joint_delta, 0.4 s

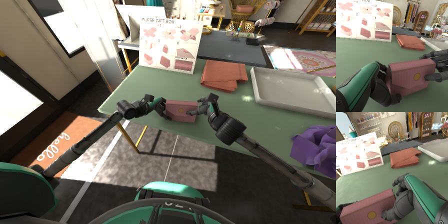R joints 25 45 -48 131 -3 -63 119, 484 -61 874, 42 64 -64, 84 -55 0, 52, tips 15 1 124, 15 93 126, 6 44 75, -10 40 66, -21 39 60. L joints 16 38 -29 116 45 -46 51, 476 51 823, -2 -70 -71, -100 2 1, 38, tips 17 -12 125, 14 -84 125, 7 -45 63, -10 -43 56, -22 -42 51. Torso joints 227. Base. Camera 141 11 1270, 60 9 -80, 13 -99 -2

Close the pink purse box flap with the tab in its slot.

R493499499509490492504494t501505501i500500500m500500499r500500500l500500500 L500501498501502500497485t498478496i503525496m500500500r500500500l500500500 B500500500
